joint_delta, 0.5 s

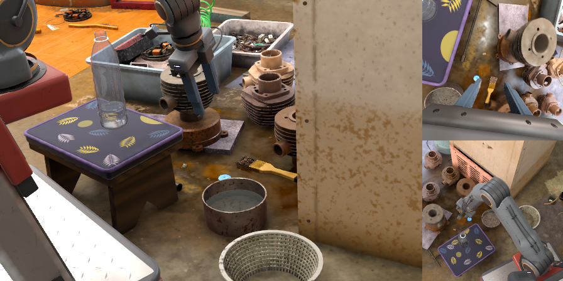R joints -18 45 118 -66 -1 -28, 725 181 207, 27 11 -96, 89 36 30, 66. Torso joints 110. Camera -166 -1045 898, 52 71 -47, 78 -62 -8

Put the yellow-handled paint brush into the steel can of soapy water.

R473657254798771247500
